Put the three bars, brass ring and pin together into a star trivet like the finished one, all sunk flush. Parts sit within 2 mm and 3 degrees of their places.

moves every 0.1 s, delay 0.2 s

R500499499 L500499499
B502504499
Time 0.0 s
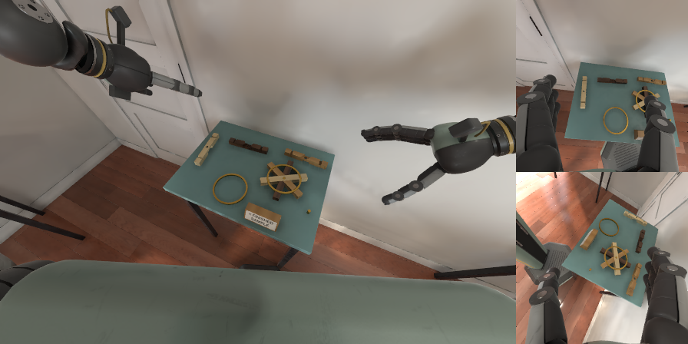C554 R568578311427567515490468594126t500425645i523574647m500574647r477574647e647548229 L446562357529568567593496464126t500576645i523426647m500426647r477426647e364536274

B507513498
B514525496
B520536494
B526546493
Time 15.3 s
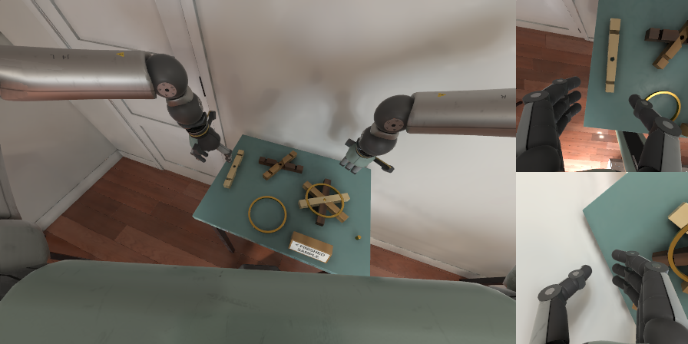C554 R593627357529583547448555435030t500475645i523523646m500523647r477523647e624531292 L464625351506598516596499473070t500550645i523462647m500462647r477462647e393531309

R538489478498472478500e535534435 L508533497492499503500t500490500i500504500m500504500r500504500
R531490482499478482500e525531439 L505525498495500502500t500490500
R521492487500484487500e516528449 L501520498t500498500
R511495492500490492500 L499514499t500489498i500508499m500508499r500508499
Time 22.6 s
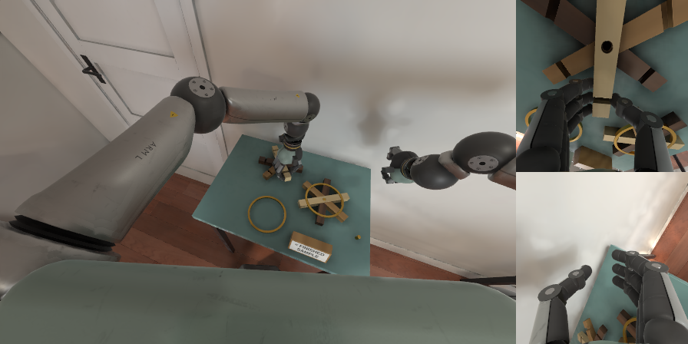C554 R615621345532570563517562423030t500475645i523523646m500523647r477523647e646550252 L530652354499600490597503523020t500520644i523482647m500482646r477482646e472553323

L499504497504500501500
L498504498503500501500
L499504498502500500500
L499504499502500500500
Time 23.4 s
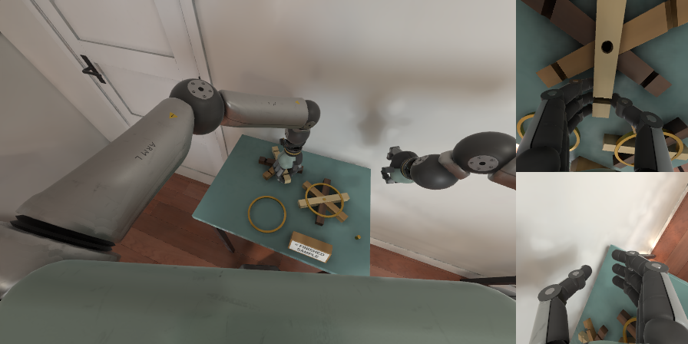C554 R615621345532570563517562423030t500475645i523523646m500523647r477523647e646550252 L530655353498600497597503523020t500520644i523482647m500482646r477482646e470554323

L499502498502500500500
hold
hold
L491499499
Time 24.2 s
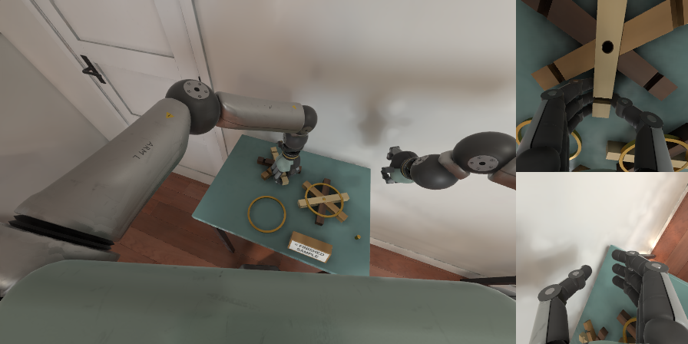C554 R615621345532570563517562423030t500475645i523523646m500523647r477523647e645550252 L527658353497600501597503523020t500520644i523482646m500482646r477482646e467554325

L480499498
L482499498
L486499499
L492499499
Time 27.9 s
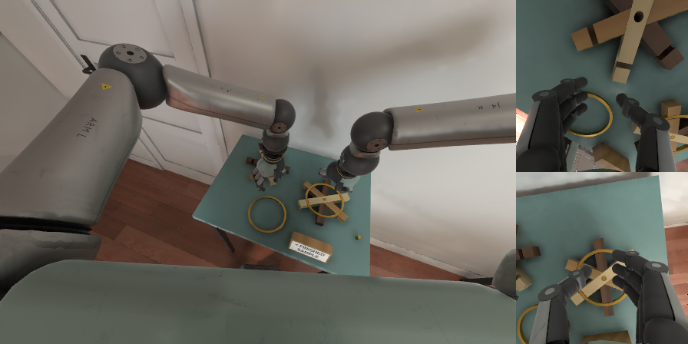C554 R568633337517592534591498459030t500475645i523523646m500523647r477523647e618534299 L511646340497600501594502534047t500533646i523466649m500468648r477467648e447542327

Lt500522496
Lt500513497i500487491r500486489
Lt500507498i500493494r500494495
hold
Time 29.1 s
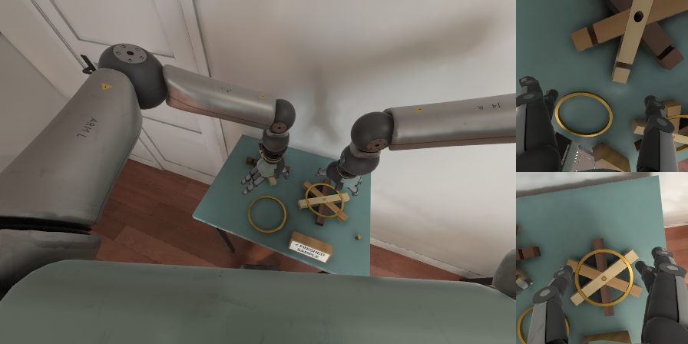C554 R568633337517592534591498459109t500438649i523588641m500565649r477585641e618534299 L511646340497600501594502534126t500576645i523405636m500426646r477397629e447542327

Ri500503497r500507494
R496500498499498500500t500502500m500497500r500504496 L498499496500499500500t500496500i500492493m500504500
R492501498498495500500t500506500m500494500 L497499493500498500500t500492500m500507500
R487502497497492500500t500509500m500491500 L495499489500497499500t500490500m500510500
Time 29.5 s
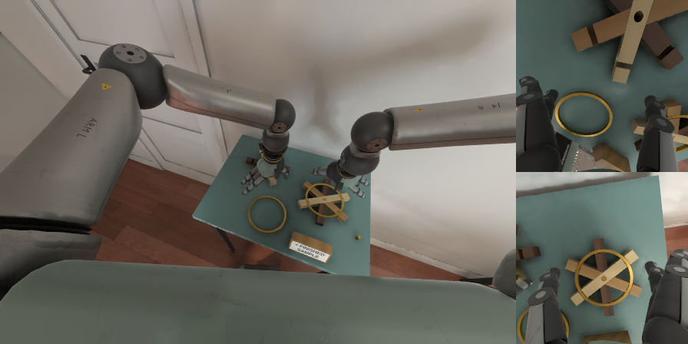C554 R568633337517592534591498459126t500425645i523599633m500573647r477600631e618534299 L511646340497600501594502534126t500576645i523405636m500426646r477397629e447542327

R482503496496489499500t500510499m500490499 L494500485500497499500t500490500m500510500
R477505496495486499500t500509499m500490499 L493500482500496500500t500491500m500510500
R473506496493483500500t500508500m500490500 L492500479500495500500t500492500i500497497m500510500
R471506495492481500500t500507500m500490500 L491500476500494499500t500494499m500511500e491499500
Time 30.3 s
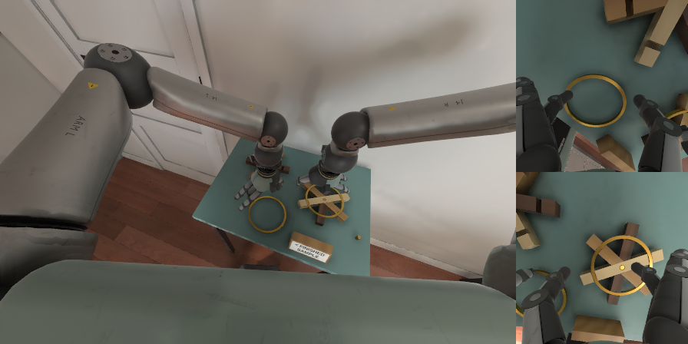C554 R551638334507597524600493498090t500443645i523599632m500551647r477602629e610536306 L507646325499600501589501545090t500558645i523401632m500450647r477397629e441541327

R467508495492478500500t500509499m500489487 L489501471499493499500t500491499m500510487
R467508495492479500500t500509496m500490490 L490501471500494499500t500491496m500509491
R468507495492480500500t500509492m500490494 L491501474500494500500t500491492m500510495
R472507495493481500500t500509490m500490498e472503512 L492501477500495500500t500491489m500510498
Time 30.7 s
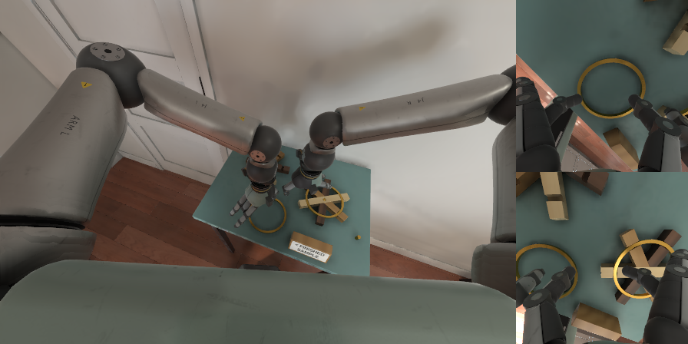C554 R536642331502599513595494531066t500451645i523599632m500535637r477602629e600538313 L503647313500600500584500555066t500549645i523401632m500466636r477397629e438542327

R476507496494484500500t500509487m500494499 L493502480500496500500t500491487m500506499
R481509496496488500500t500509490m500494499 L495504486500496500500t500491491m500505500
R487512496498492500500t500508494m500495500 L497508491t500492495m500505500
R494512498499496499500t500507498 L499510495t500493498m500504500
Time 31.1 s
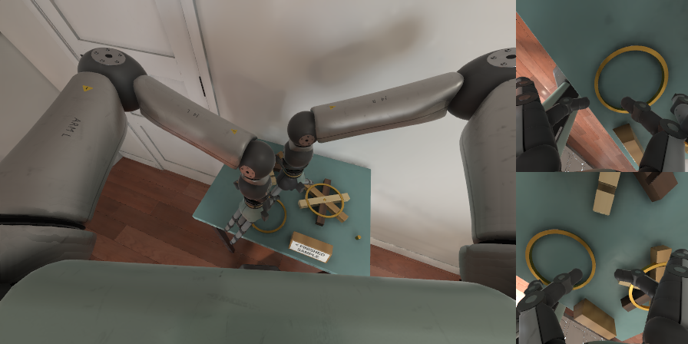C554 R524645329500600502583499556042t500464635i523599632m500524631r477602629e588540318 L499647303500600500579500561041t500535634i523401632m500476631r477397629e438544327

R498509499t500506500m500498500 L500509498t500494500
R500506499500500500500t500506501m500497500 L500506499t500494501m500503500
R500504499t500506501 L500504499t500495501
R500503499 Lt500496500
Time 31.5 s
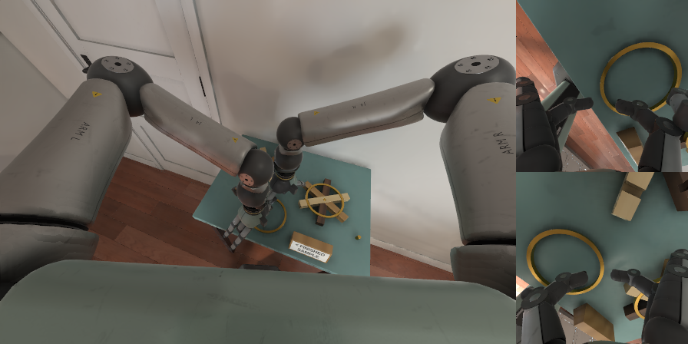C554 R520650328501600500578500562029t500473628i523599632m500519631r477602629e583543320 L499651301500600500578500563028t500527628i523401632m500481630r477397629e439547328

Rt500504500 Lt500496500
Rt500504500 Lt500500499
Rt500502498i500503498m500495498r500500501 Lt500498498i500497498m500506497r500502501
Rt500500499i500503497m500501500 Lt500499500i500496497m500500501r500501500
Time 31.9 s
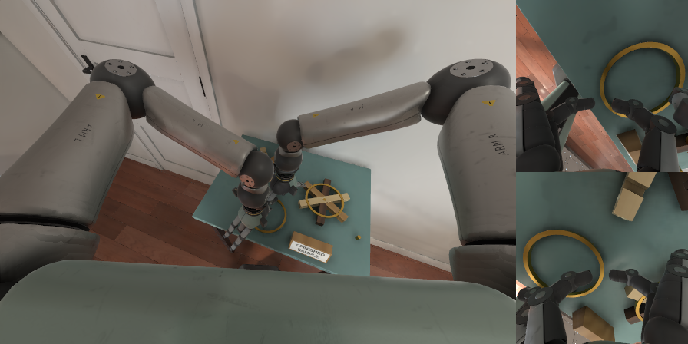C554 R520652328501600500578500562021t500478629i523599632m500517631r477602629e583544321 L499652301500600500578500563021t500522629i523401632m500483630r477397629e439548328

Rt500501500m500501500 Lt500499500m500501500
Lt500498501m500497501
Lr500499500
Rt500501500 Li500498498r500500501
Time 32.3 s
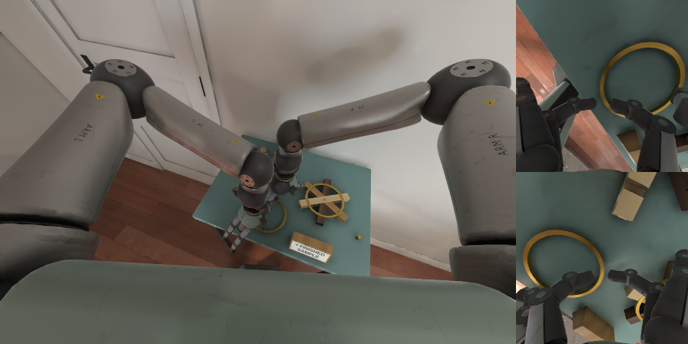C554 R520652328501600500578500562018t500480629i523601630m500516630r477603629e583544320 L499652301500600500578500563018t500521629i523399630m500485630r477399630e439548328

Lt500499500r500500501
hold
L500500499
Lr500499499
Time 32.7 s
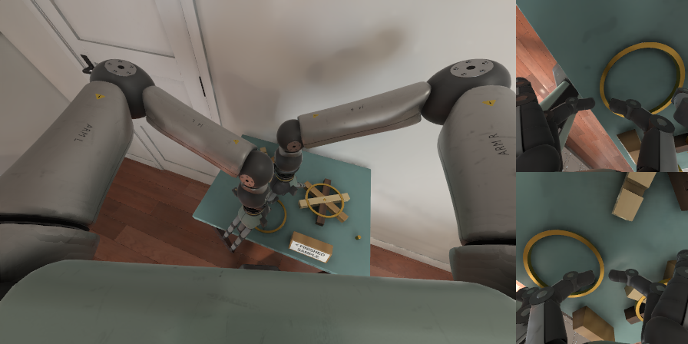C554 R520652328501600500578500562018t500481629i523602629m500517630r477602630e583544320 L499652301500600500578500563018t500519629i523399631m500483630r477397629e439548328

Lr500498498
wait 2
R500505498 L500506498
R500511498 L501512497
R500515499 L500515497e501510501
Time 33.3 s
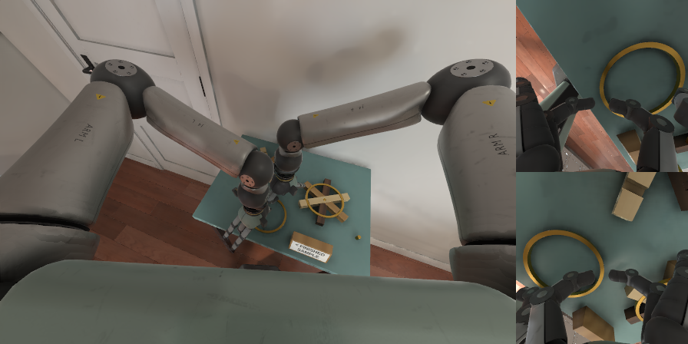C554 R520652328501600500578500562018t500481629i523602629m500517630r477602630e583544320 L499653301500600500578500563018t500519629i523399631m500483630r477399631e439548328

R500515500e498507502 L500516498e501510500
R500513499500499501500e498508501 L500515498e502510501
R500511499t500502500m500499500e500510500 L500513498500500499500t500498500i500498498m500502500r500498498
R500507499t500505500m500495500 L500507498t500495500m500505500
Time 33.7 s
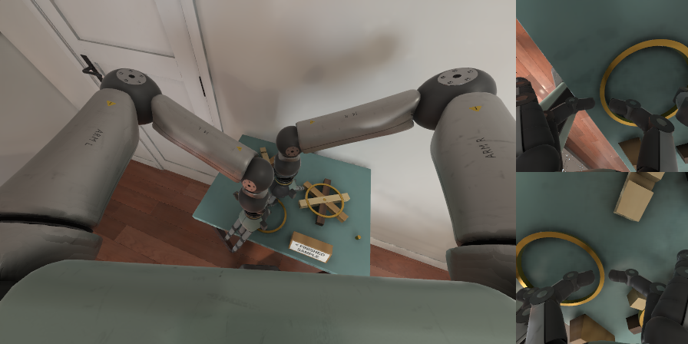C554 R520658328500600499578500562018t500481629i523602629m500517630r477602630e582548321 L499659300500600500578500563018t500519629i523399631m500483630r477399631e440553328

L500502499
R499499499t500504500m500495500 L500500499t500496500m500505500
R500501498t500504500m500495500 Lt500496500m500505500
Rm500495500 Lm500505500
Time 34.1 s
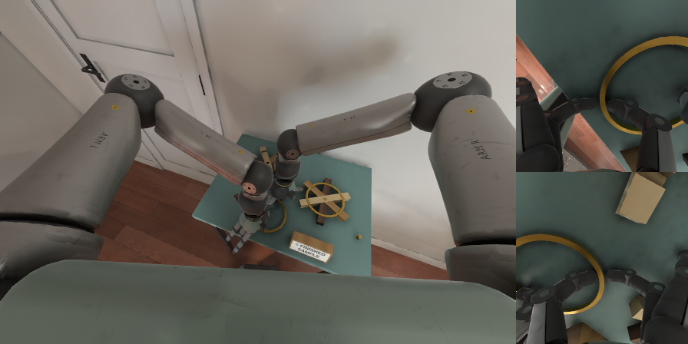C554 R520660328500600500578501563011t500484629i523602629m500513630r477602630e582549321 L499661300501600500578500563011t500516629i523400631m500486631r477400631e440554328

Rt500504500m500495500 Lt500496500m500505500
Rt500498499m500495500 Lt500502500m500502500
Rt500502498i500499501m500496497 Lt500496497i500499499m500508495r500499499
Rt500508494i500496504m500487491r500497502 L499501499t500490493i500502502m500516488r500502501
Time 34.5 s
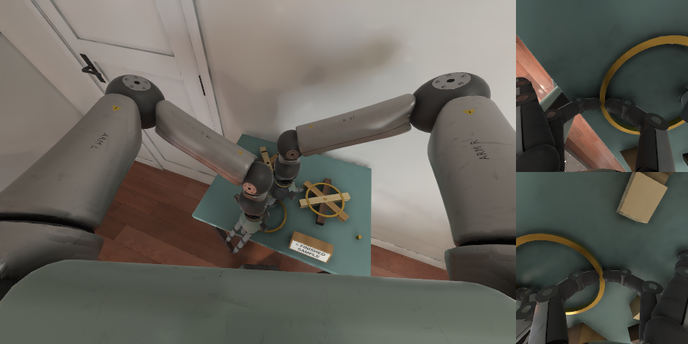C554 R520660328500600500578501563003t500487630i523602629m500508631r477602630e582549321 L499662300501600500578500563003t500513630i523400631m500491631r477400631e440555328

Rt500514491i500494505m500481485r500494505 Lt500485490i500505504m500521483r500505504
R499498499t500515490i500494505m500479483r500494505 L500498500i500507505m500521484r500506505
R499489499t500516490i500494505m500478483r500494505 L500489499t500485490i500507505m500522483r500504503
R499479500i500494505r500494505 L500479499i500507505r500503502
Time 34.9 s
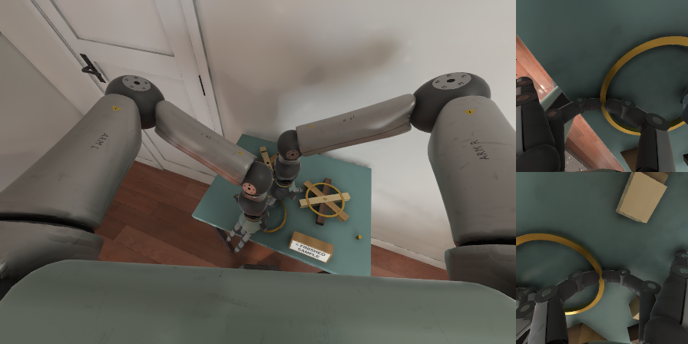C554 R521660328500600500578500563002t500488629i523600632m500507630r477599632e582549321 L499662300501600500578500563002t500512628i523403634m500492630r477406636e440555328

R499472501500501500500i500494505r500493505 L501473500i500507504m500523483r500503502
R500471503500502500500i500493505m500477482r500493505 L500472503500502500500i500507504r500503502
R502475512501506500500 L499475514500505500500
R504481521500510500500r500496503 L498481527500509500500i500506503r500502501
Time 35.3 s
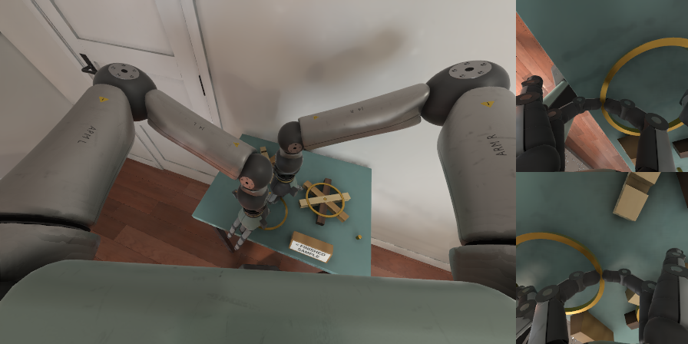C554 R521652328500600500578500563002t500488629i523593637m500508631r477592638e584545320 L499653300501600500578500563002t500512629i523413641m500492630r477410639e439549328

R506489530500513500500 L497489540500513500500
R507496535500515500500r500499500 L496496547500516500500i500505502r500502501
R507498537500517500500 L496499550500517500500i500504502r500503502e491493498
R507499536501517500500 L496500551500517500500e498491498
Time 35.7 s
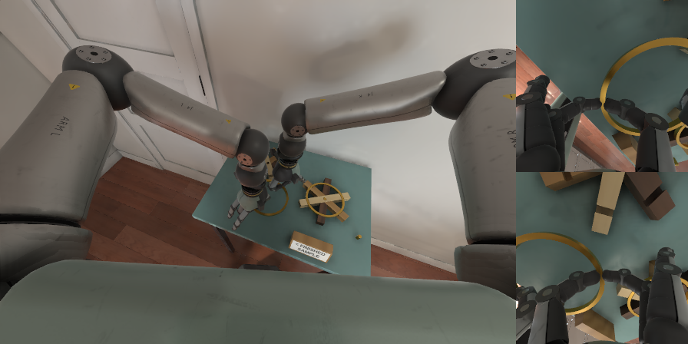C554 R523646338500600500586500551002t500488629i523586642m500508631r477587641e586540319 L497647314500600499586500551002t500512629i523419644m500492631r477413641e433543327

R507499536501517500500 L497499552500517500500e501493499
R507499535500517500500 L498499552500517500500
R506498535501517500500 L497499551501517500500m500523482r500499499
R505499534501517499500 L498499551501517500500
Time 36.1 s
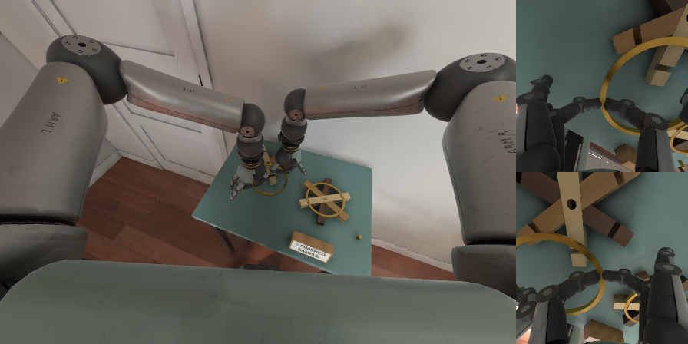C554 R526645354499600500596501528002t500488629i523586642m500508631r477583644e584542320 L496646337500600499596500529002t500512629i523422645m500492631r477415643e431539326

R505500533501516499500 L498500551500517500500r500500499
R504502530500514500500 L498502546500515500500r500502501
R503507520500510500500 L499508531501511500500r500504502
R502513509501506500500 L499514514501506500500r500505502
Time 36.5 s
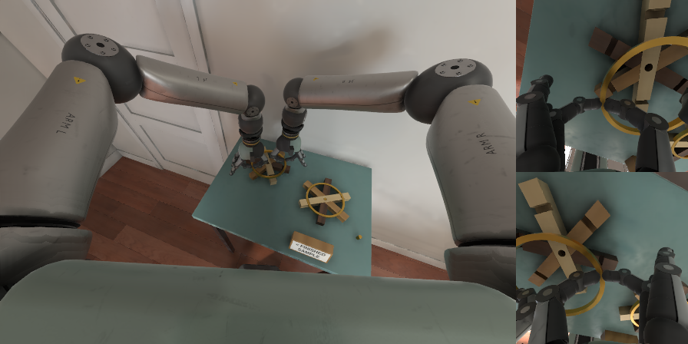C554 R527645369500600500600500505002t500488629i523586642m500508631r477583644e579544321 L495647359500600498600500506002t500512629i523422645m500492631r477416642e437539326

R500511502 L498512502
R500506500 L499507498r500503501
R501503499 L499504498
R501502499 L499504498
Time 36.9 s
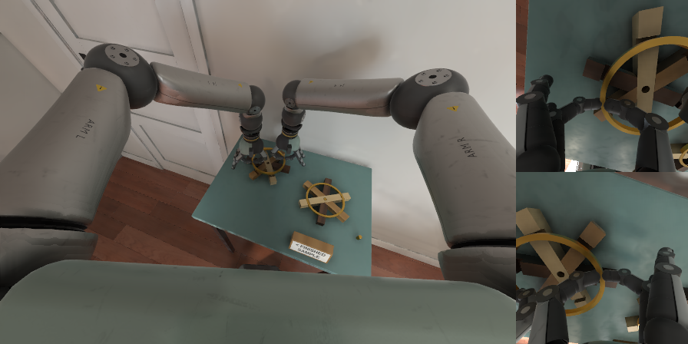C554 R527650373499600500600501498002t500488629i523586642m500508631r477583644e575548322 L495651366500600499600500499002t500512629i523422645m500492631r477420644e441542327

R501502499 L499503497
L499502497
R500500499
hold
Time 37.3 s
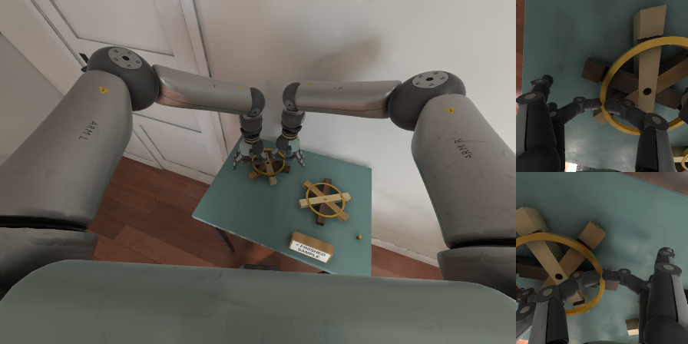C554 R528651373499600500600501498002t500488629i523586642m500508631r477583644e574549322 L495653366500600499600500499002t500512629i523422645m500492631r477421645e442543327

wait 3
R500499499501500499500 L499501497501501499500
R499500500502500498500 L498503498502501499500
R499500500 L497504498502501499500
R500501499 L498503498
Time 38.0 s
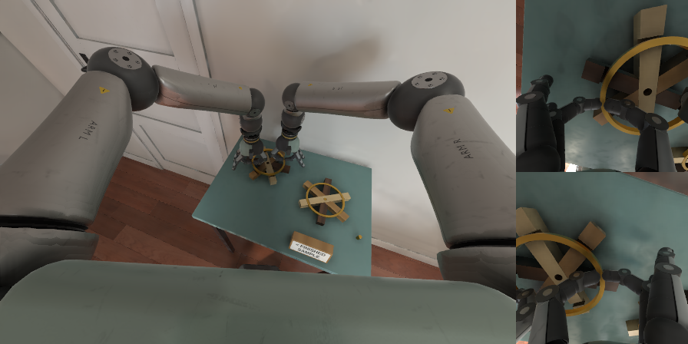C554 R527652373500600501600500498002t500488629i523586642m500508631r477583644e574550322 L495653366500600500600500499002t500512629i523422645m500492631r477421645e441543327

R500501499501501500500t500514490m500476480r500506496 L499503498
R501501499
R501501499 L499502497
R501501499 L499502497
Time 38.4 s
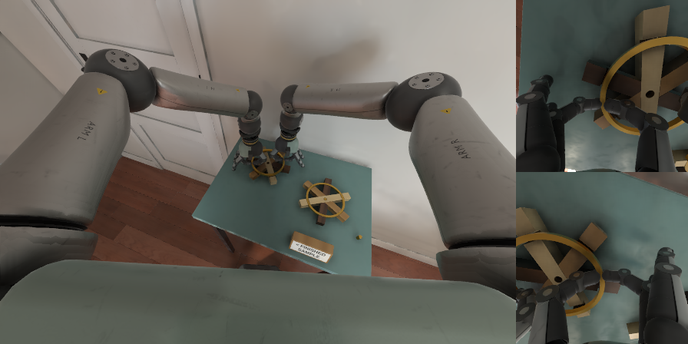C554 R527653373501600502600499498002t500488629i523586642m500508631r477583644e574550323 L495655366501600502600499498002t500512629i523422645m500492631r477421645e440544327

R500501499 L499502497
R500501499 L499502498
R500502499 L499503498
R501502499 L499503498
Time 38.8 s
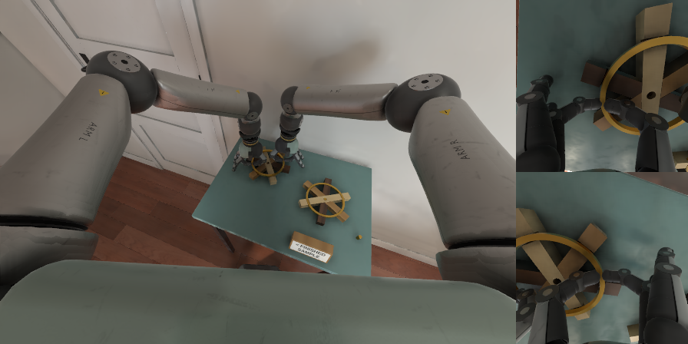C554 R527654373501600502600499498002t500488629i523586642m500508631r477583643e574551323 L495656366501600501600499498002t500512629i523422645m500492631r477421645e440545327

R501502498 L499503497
R500502498 L499503497
L499503497
R500500499
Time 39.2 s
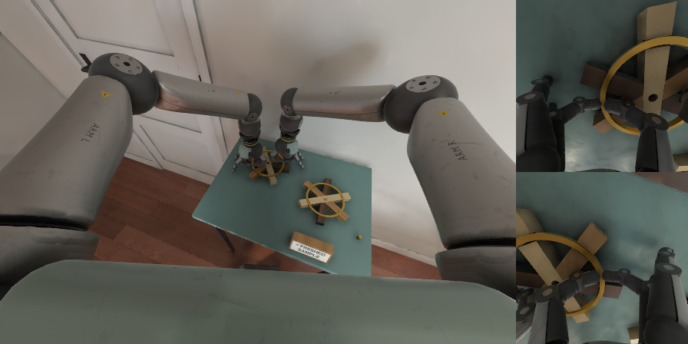C554 R527655373501600502600499498002t500488629i523586642m500508631r477583643e573551323 L495657366502600501600499498002t500512629i523422645m500492631r477421645e440546327

hold
hold
hold
L500499499500500500500
